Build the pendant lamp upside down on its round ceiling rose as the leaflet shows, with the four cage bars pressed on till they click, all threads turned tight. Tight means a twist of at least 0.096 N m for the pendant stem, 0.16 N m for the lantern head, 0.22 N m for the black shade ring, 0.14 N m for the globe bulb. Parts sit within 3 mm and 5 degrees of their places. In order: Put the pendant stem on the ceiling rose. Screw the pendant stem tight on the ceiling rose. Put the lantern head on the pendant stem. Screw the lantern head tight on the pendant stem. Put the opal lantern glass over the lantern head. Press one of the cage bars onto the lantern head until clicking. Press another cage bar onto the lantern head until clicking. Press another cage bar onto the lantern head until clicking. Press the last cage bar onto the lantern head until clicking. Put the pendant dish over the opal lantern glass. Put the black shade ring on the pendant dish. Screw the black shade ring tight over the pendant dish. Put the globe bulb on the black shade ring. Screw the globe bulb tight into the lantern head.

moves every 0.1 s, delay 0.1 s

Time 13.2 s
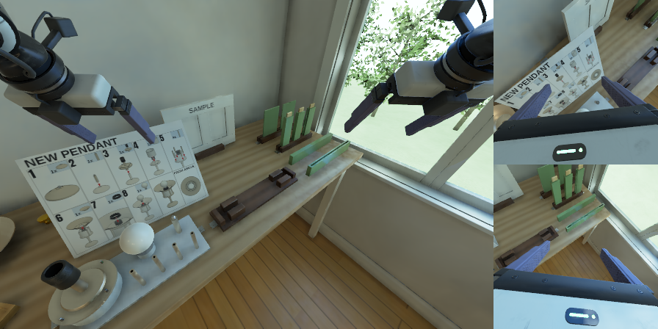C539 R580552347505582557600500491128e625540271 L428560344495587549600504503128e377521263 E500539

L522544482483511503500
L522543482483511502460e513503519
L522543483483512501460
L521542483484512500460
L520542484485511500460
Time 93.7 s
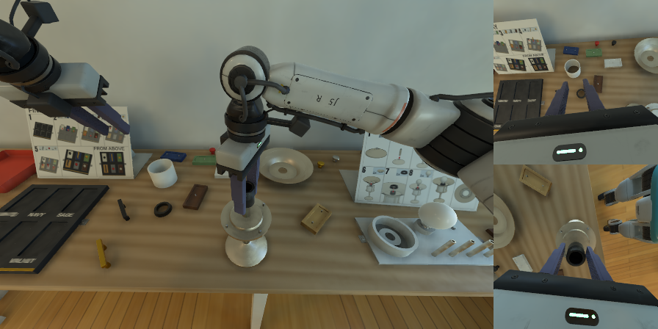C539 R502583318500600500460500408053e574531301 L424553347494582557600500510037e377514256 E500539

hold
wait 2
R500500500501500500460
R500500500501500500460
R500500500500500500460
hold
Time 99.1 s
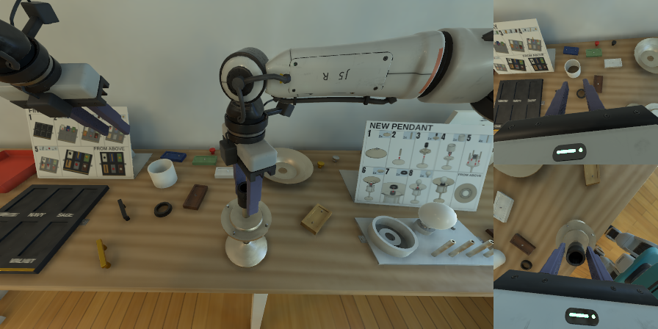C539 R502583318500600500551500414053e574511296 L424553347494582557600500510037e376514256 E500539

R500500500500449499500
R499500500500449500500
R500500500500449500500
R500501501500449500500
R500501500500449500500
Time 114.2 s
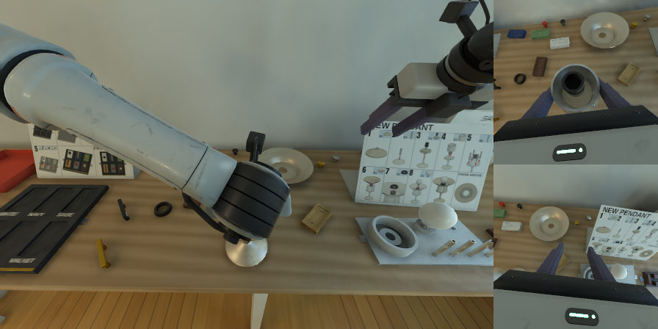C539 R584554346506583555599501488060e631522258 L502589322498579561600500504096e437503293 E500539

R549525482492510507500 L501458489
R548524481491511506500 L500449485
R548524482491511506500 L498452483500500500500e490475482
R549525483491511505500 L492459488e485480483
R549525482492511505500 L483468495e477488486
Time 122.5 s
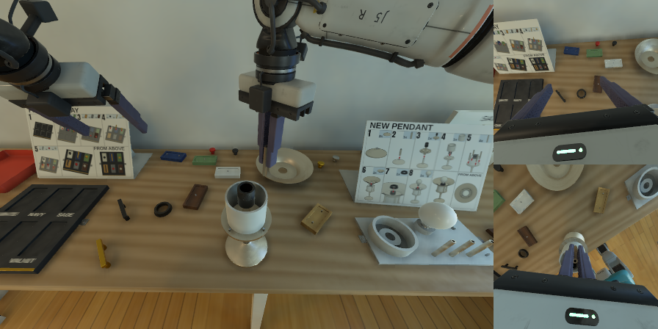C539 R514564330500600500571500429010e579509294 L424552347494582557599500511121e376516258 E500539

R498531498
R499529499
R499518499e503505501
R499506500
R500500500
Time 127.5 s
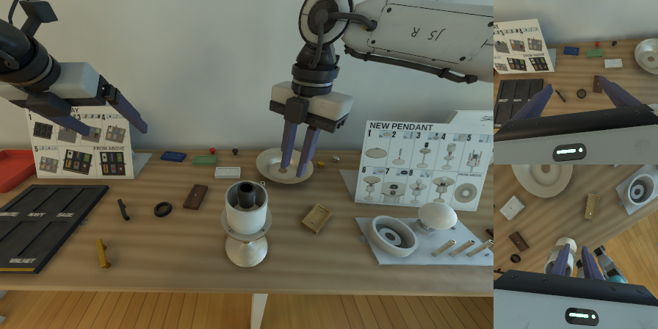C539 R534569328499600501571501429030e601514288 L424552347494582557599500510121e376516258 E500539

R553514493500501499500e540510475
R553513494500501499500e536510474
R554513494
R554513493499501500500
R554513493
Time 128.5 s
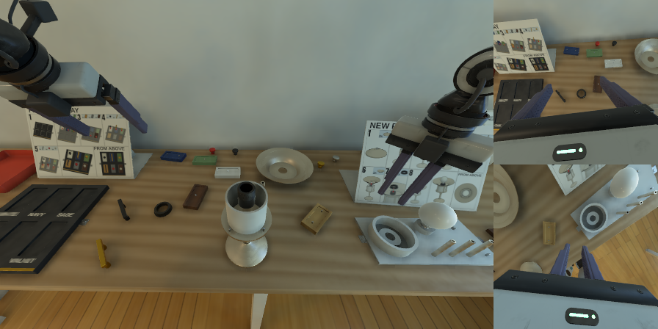C539 R591583321499600500569501427030e632528259 L424552347494582557599500510121e376516257 E500539

R554513494
R554513494500501500500
R554512494
R554513493500501499500
R553513493500501499500
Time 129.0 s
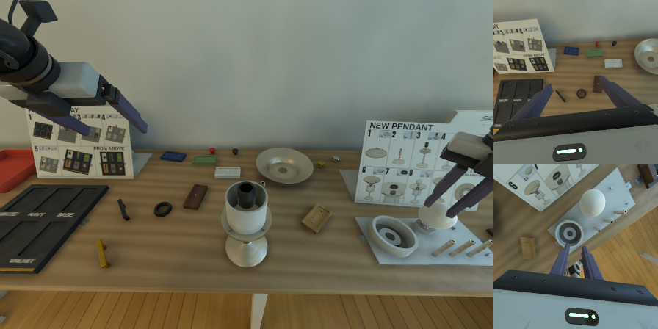C539 R620590318499600500567501426030e638535245 L424552347494582557599500510121e376516258 E500539

R553513494500501499500
R554513494
R553513494500501499500
R551514494e499499500
R546516495501501499500e499498503
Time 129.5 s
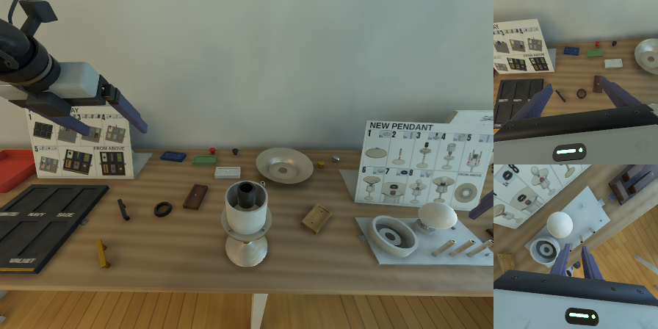C539 R653598314499600499566500425030e639537241 L424552347494582557599500511121e376516258 E500539

R531522497
R516526499
R506518501
hold
hold
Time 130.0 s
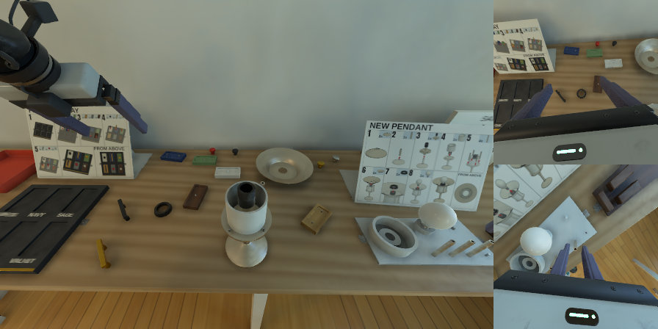C539 R665608312499600500565500424030e639538242 L424552347494582557599500511121e376516257 E500539

hold
R498513499
R497527498500501500500
R498532498
R500530499
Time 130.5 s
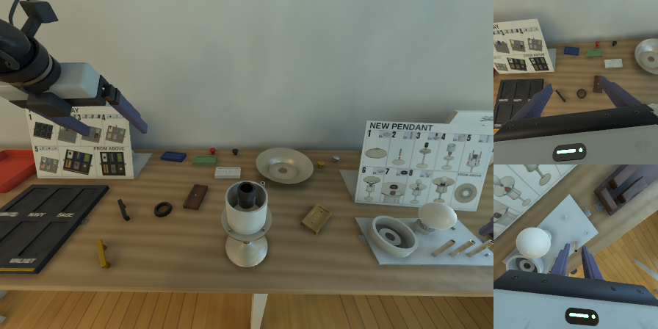C539 R664614312500600500565500424030e639539241 L424552347494582557599500511121e376516258 E500539

R500525500
R500518500
R500509500
hold
hold
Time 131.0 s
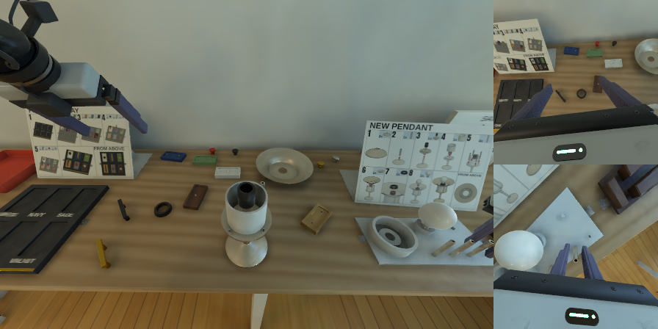C539 R664626312500600500565500424030e638541243 L424552347494582557599500511121e376516258 E500539

R500500500500500500470
hold
hold
hold
hold
hold
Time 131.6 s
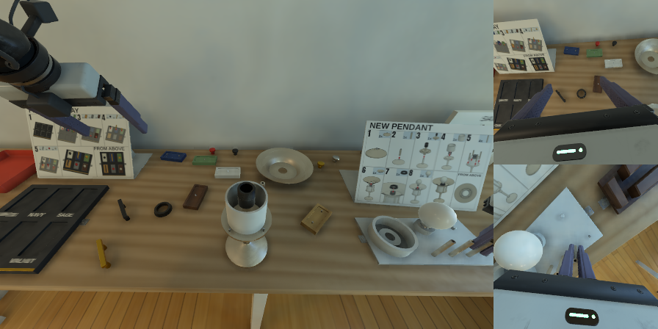C539 R664626311500600500565500424011e638541243 L424552347494582557599500511121e376516258 E500539

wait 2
R500488501
R500474501
R499459501
R497452499500498500500
R486457498499487500500
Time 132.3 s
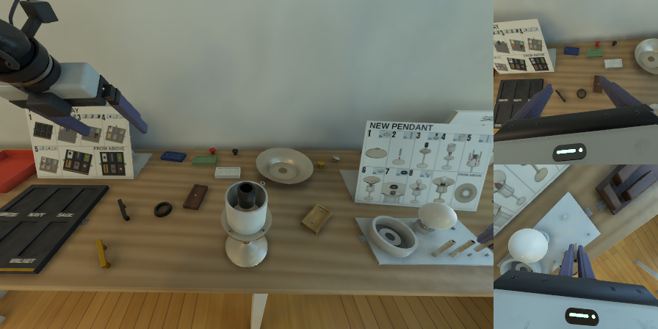C539 R664615312500600501565501424010e639540241 L424552347494582557599500511121e376516258 E500539

R472466498499473500500
R458475499499462500500
R450481498499454500500
R446484498499451500500
R446485498499451501500
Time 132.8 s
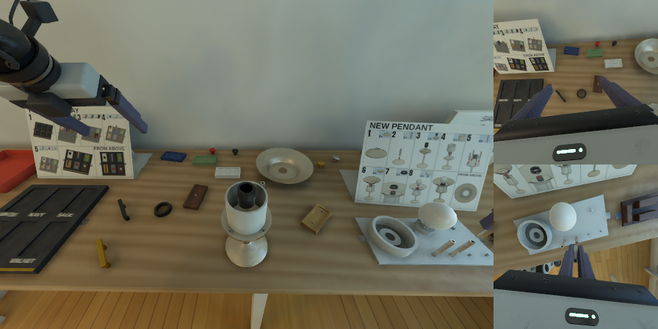C539 R644597311501600500598499478010e640538236 L424552347494582557599500511121e376516258 E500539

R446484498499450502500
R445484499499450501500e498493509
R445484499499450501500e497491512
R445484499499450501500e496490516
R445484498499451501500e495490519
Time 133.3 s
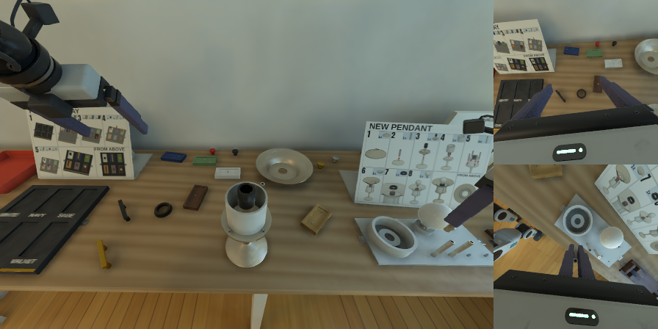C539 R617589310501600501581499559010e639536240 L424553347494582557599500511121e376517258 E500539

R446484498499451501500e493488523
R446484498499451501500e491487526
R446484499499451501500e488485529
R446484499500451501500
R445484498500451501500
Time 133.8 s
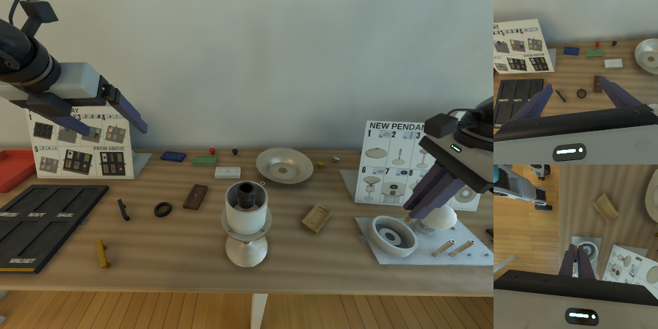C539 R588580309501600500500500600010e634529253 L424552347494582557599500511121e376516258 E500539

R446484498499450501500
R446484498499450500500e475484535
R446484498500451501500e471482533
R447484499500451501500e468484532
R447484499500451501500e464487532 Le500497498
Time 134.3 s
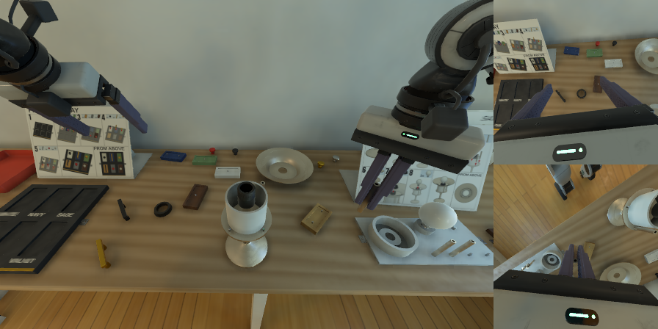C539 R558571308501600500419501558010e621519272 L424552347494582557599500511121e376516258 E500539

R446484499500451501500e461488531
R446484498500451500500
R447484498500451500500e456489525
R449486499500451501500e457484517
R453490499500454501500e460487513
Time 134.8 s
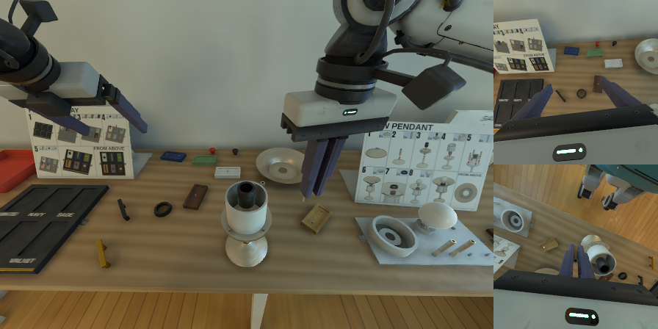C539 R526561307501600500408501460010e594510290 L424552347494582557599500511121e376515257 E500539

R468503499500470501500
R484514500501486501500
R495512500
hold
hold
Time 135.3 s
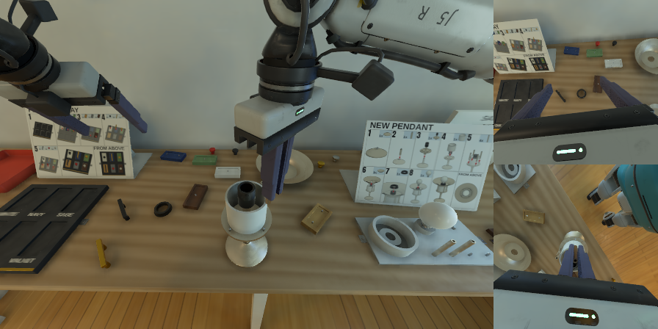C539 R514563306500600500430500428010e586511293 L424552347494582557599500511121e376515257 E500539

R500500500
R500503500
R499514501
R498526501
R498532501
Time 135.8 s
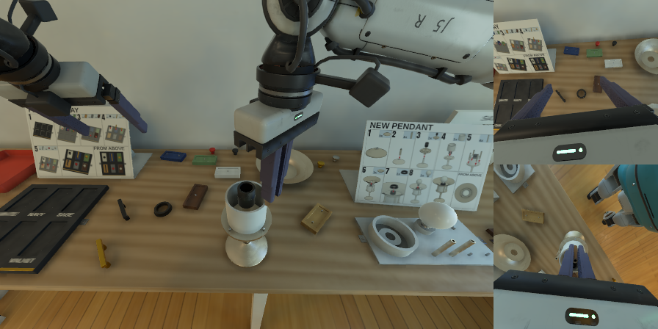C539 R513567307500600500430500429010e586514294 L424552347494582557599500511121e376515257 E500539

R499532501
R500529500
R500525500500500500500
R500520500
R500514500e500503501
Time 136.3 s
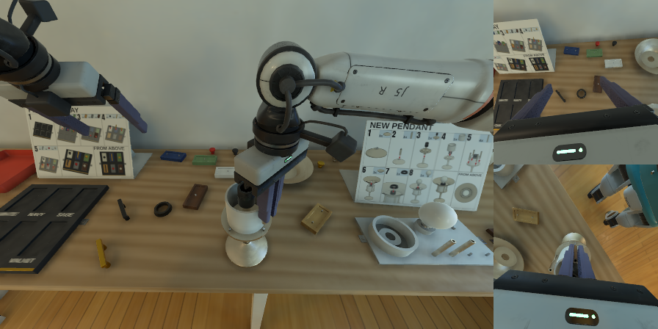C539 R513582307500600500430500429010e587521296 L424552347494582557599500511121e376515257 E500539

R500509500
R500506500
R500506500
R500505501
R500504500
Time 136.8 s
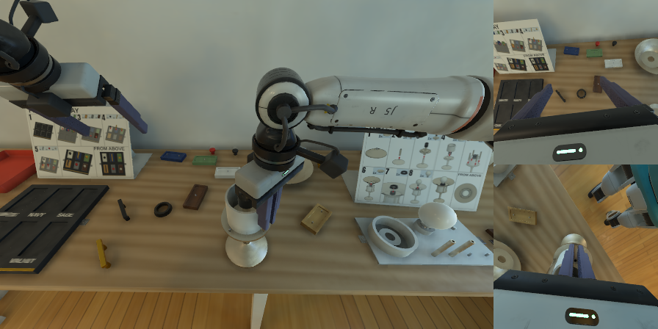C539 R513588307500600500430500429010e587523297 L424552347494582557599500511121e376515257 E500539

hold
hold
R500502500
R500504500
R500506500
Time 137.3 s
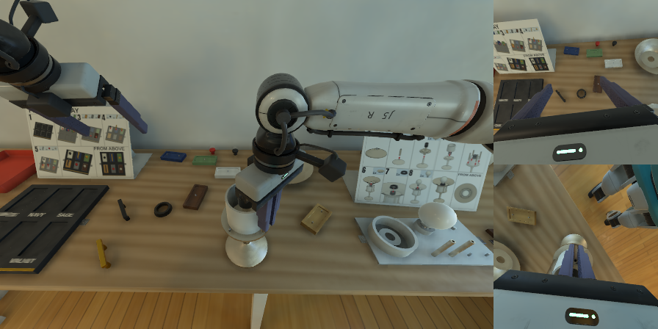C539 R513589307500600500430500429010e587523297 L424552347494582557599500511121e376515257 E500539

R500507500
R500510500
R500513500
R500513500
R500511500
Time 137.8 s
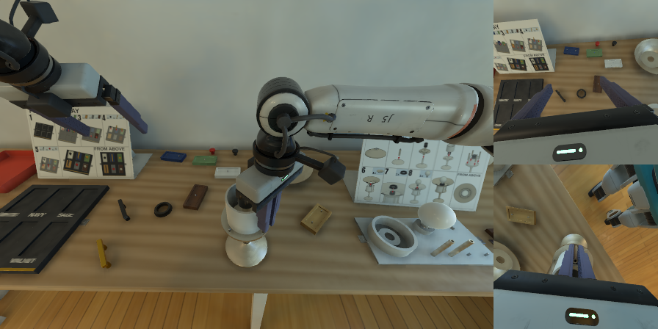C539 R513590308499600501430500429011e588524297 L424552347494582557599500511121e376516258 E500539

R500504500
R500498499
R500497499
R500497499499500499500
hold
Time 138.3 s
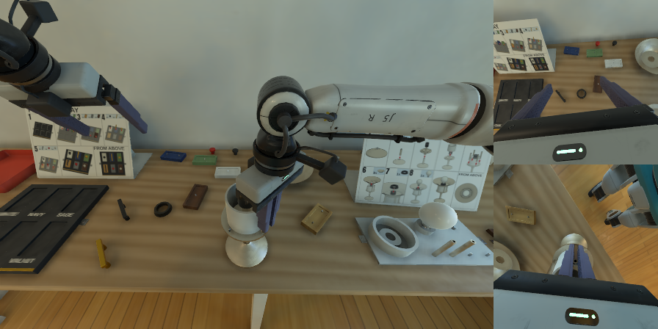C539 R513590307500600500430500429010e588524297 L424552347494582557599500511121e376515257 E500539

hold
R501499499
R501500499499500499520
hold
R500500500
R500501500500500500500
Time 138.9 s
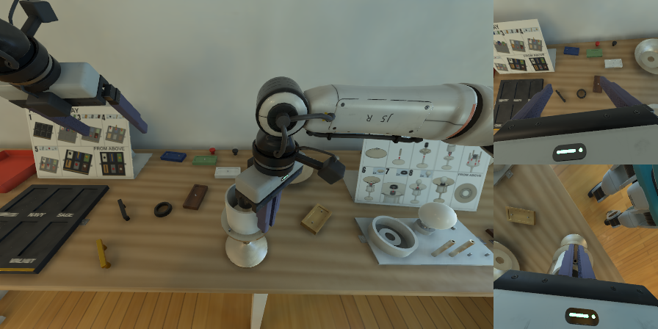C539 R513590307500600500430500429021e588524297 L424552347494582557599500511121e376515257 E500539

R500498500
R501481499
R502463498
R502454499
R504455499500502499500e499475492
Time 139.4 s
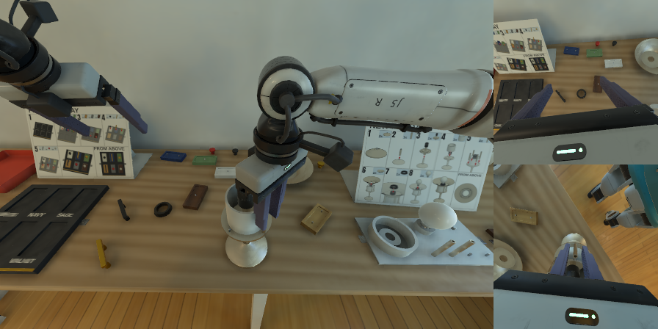C539 R513582307500600500430500429030e588521296 L424553347494582557599500511121e376515257 E500539

R515468500500514499500
R529484501500529500500
R542499502499541500500
R551510502499549500500
R554514501500552500500e546505472
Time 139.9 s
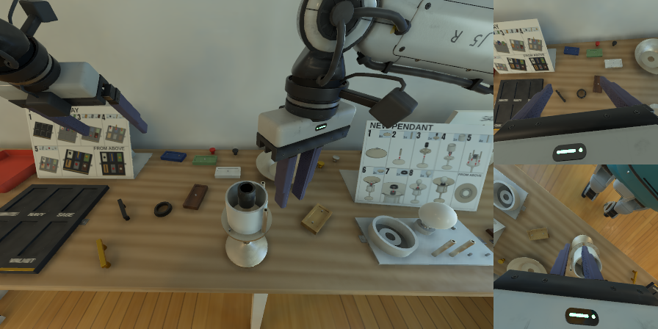C539 R525568307500600500408500461030e597513289 L424552347494582557599500511121e376515257 E500539

R554514501500553500500e542505469
R553513502500553499500e539508468
R553513503500553499500e535512468
R554513502500553499500e532514467
R554514502500553500500e529514465
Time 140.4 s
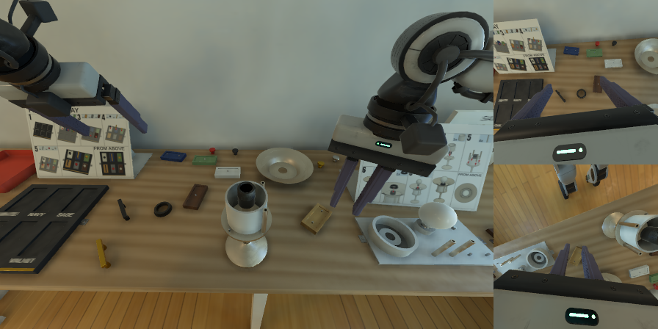C539 R555575308500600500418500557030e620518272 L424552347494582557599500510121e376515257 E500539

R553514502500553500500
R553513502500553499500
R554514502499553499500
R554514502500553499500
R553513502500553499500
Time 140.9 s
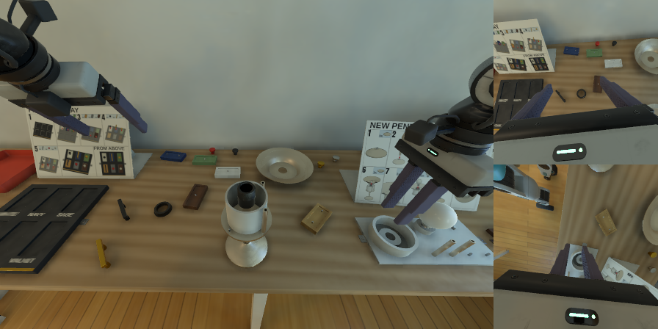C539 R587584309499600499515501599030e635529251 L424552347494582557599500510121e376515257 E500539

R553513502500553499500
R554514502500553499500
R554514502500553499500
R554514502500552499500
R553513502501552499500
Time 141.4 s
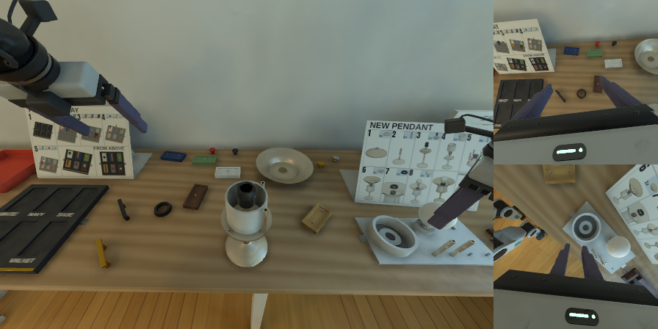C539 R617591310500600499592501539030e639536239 L424552347494582557599500511121e376515257 E500539

R553513502501553499500
R553513503500553499500
R551515503500553499500e499499500
R546517503501549499500e499499502
R531522502501531499500e499501502
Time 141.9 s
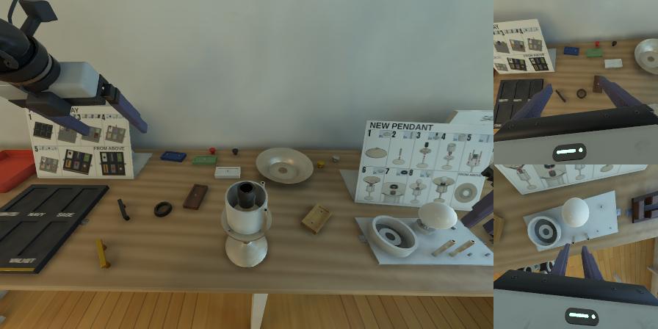C539 R643599311499600499587500451030e640537237 L424552347494582557599500511121e376515257 E500539

R515526501500512499500e500502502
R505517502
R501506501
hold
hold
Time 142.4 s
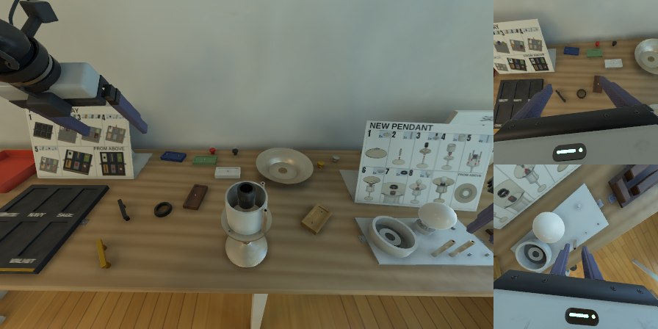C539 R652608312500600499570500428030e639538238 L424552347494582557599500511121e376515257 E500539

R499514500
R498527500501500500500
R498532500
R499530500
R500525501
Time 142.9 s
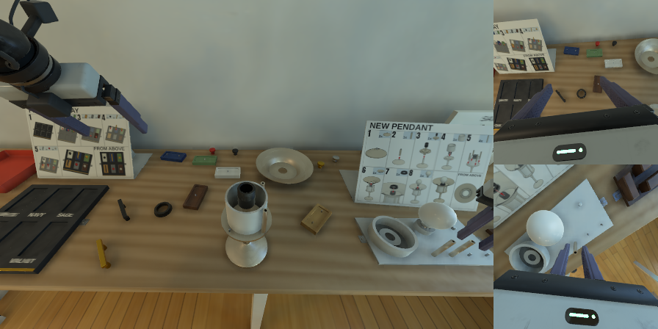C539 R651618312500600500570500428030e639539238 L424553347494582557599500511121e376515257 E500539

R500518501
R500509500
hold
hold
R500500500500500499470
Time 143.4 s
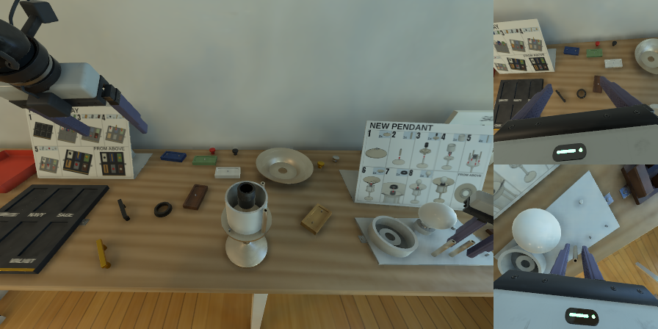C539 R651626312500600500570500428030e639540240 L424553347494582557599500511121e376515257 E500539

hold
R500500500500500500500
hold
hold
hold
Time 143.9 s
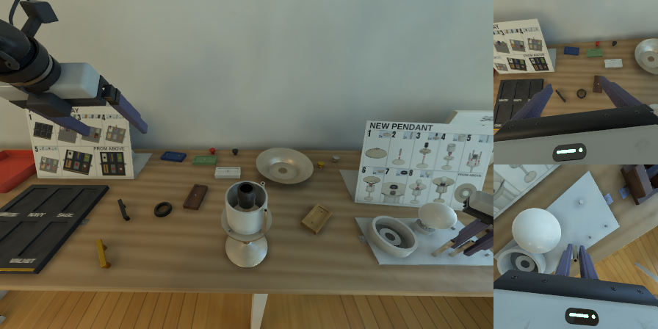C539 R651626312501600500570500428011e639540240 L424553347494582557599500511121e376515257 E500539

hold
hold
R500488500
R500474500
R499461500
R497453500500499500500
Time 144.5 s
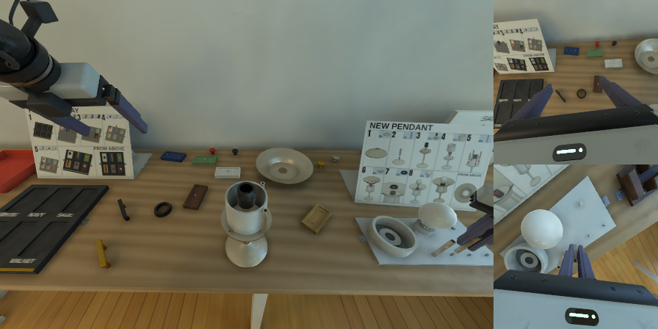C539 R651616312501600501570500428010e640539237 L424553347494582557599500511121e376515257 E500539

R486457500499492500500
R472466499499484500500
R459476499499477500500
R451483498499472501500
R447485498499470501500
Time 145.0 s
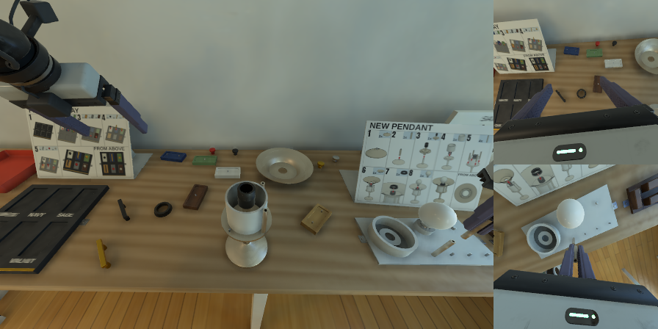C539 R635598311501600500589499455010e640538236 L424553347494582557599500511121e376515257 E500539

R446485498500470501500e498492508 Le500501500
R445485498500470501500
R445485499499470501500
R446486498499470501500
R446486498499470501500
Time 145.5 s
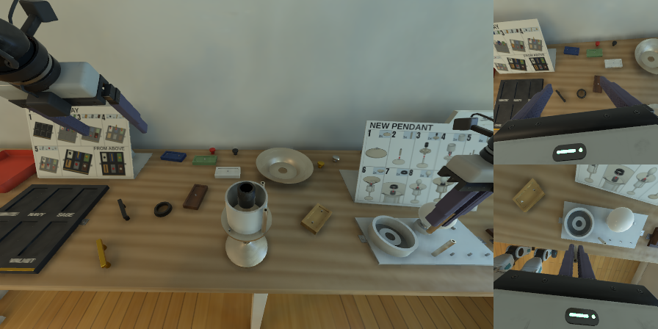C539 R608591310501600500600499505010e639534241 L424552347494582557599500511121e376515257 E500539

R446485498499470501500
R446485499500469500500
R446485499500469501500e485480529
R446486499500470501500
R447485498500471501500
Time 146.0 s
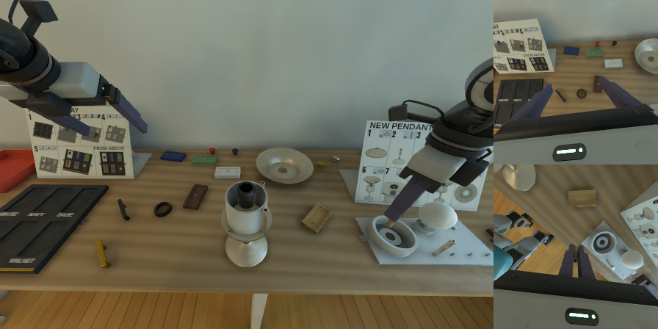C539 R579582309501600500580499560010e633526256 L424552347494582557599500511121e376515257 E500539

R446485498499470501500
R446485499499470501500
R447485499500470501500
R447485499500470501500e465482530
R447485498500470500500e462482528
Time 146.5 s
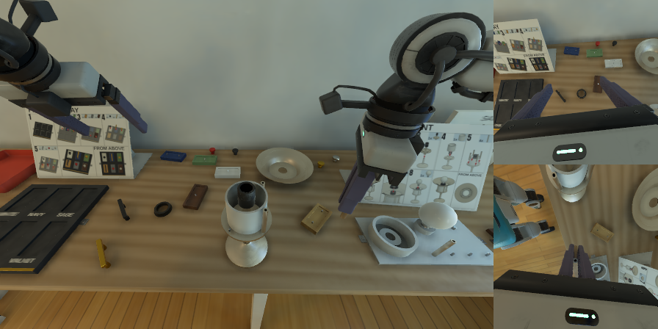C539 R549574308501600500535500594010e618516274 L424552347494582557599500511121e376515257 E500539

R447485498500471500500e459486527
R446485498500471501500e457489524
R447485499500470501500e455490521
R447485499500470501500e454492519
R447486498500470501500e452493516
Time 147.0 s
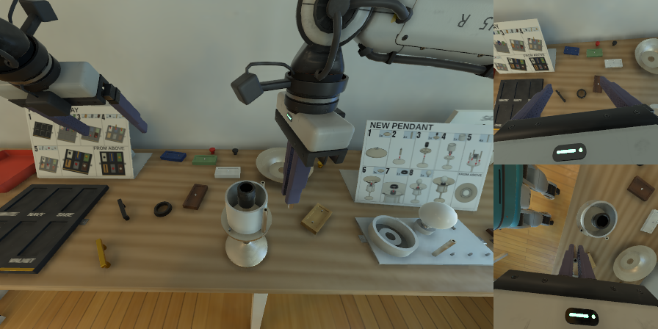C539 R517565307501600500473500596010e589507290 L424552347494582557599500511121e376515257 E500539

R447486498500470501500
R449487499501470501500
R453491499501472501500
R468504499500482500500
R484515500500492500500
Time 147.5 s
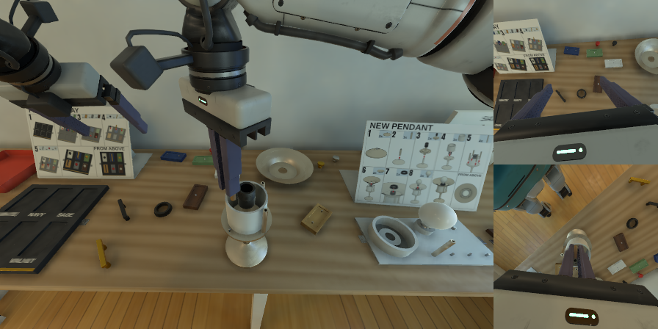C539 R493560306501600500431501573010e567506295 L424552347494582557599500511121e376515257 E500539

R495513500
hold
R500500500
hold
R500502501
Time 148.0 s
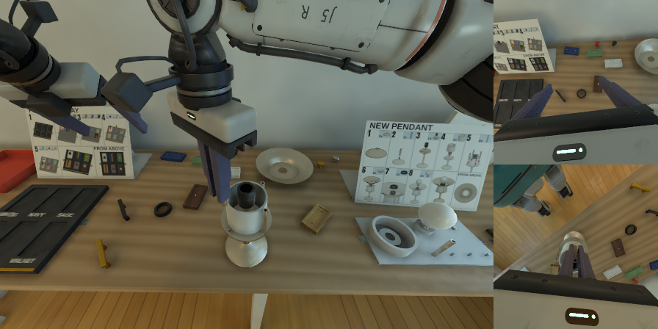C539 R490564306501600500429500570010e563508296 L424552347494582557599500511121e376516257 E500539

R502513501
R504526502
R503531502
R501531501
R500529500
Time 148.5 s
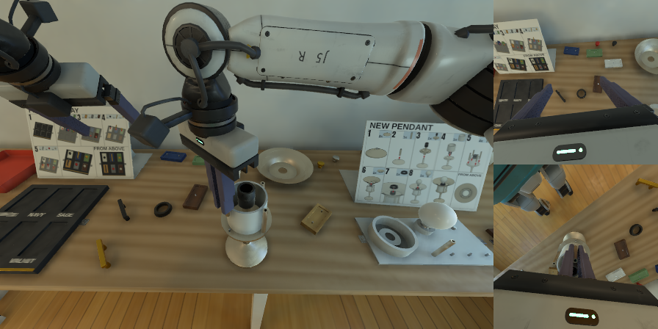C539 R491577307501600500429500570010e565514298 L424552347494582557599500511121e376516257 E500539

R501525500
R501518500500500501500
R500513501
R500509500
R500507500
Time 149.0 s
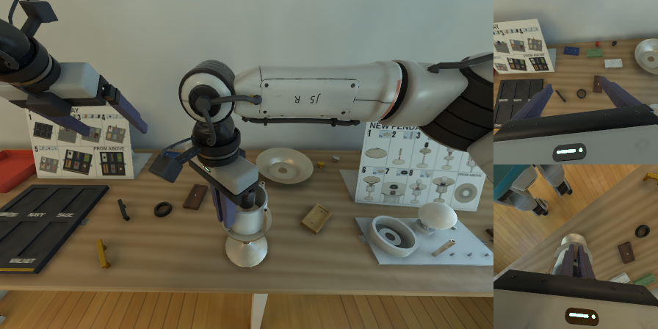C539 R491586307500600500429500570010e566519300 L424552347494582557599500511121e376516257 E500539

R500506500
R500505500e499500500
R500504500e499497499
Re500497499
hold
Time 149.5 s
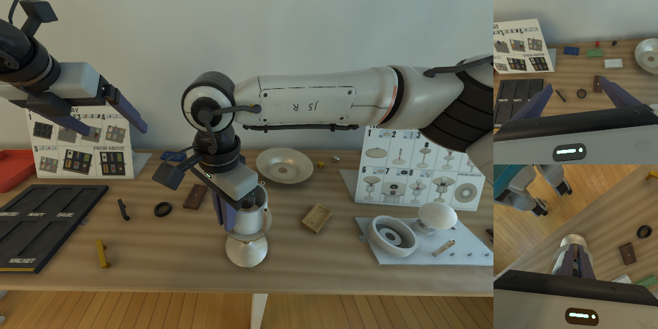C539 R491589307500600500429500570010e566519300 L424552347494582557599500511121e376515257 E500539

hold
R500501500
R500503500
R500506500
R500507500
R500510501
